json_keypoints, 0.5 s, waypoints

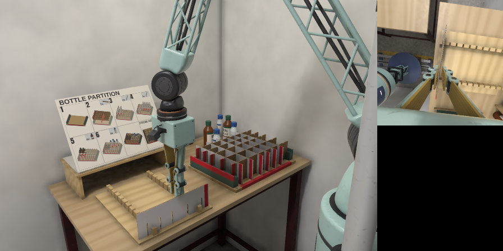R 497 277 135, 0 -1 -100, 100 -2 0, 12. Camera -199 757 620, 75 -58 -31, -62 -78 -4
{"arm": {"points": [497.0, 278.2, 254.6, 481.3, 277.0, 134.6, 513.2, 276.5, 134.6]}}

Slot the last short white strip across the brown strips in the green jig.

{"arm": {"points": [498.3, 276.0, 220.2, 481.9, 276.5, 100.2, 513.9, 276.0, 100.1]}}
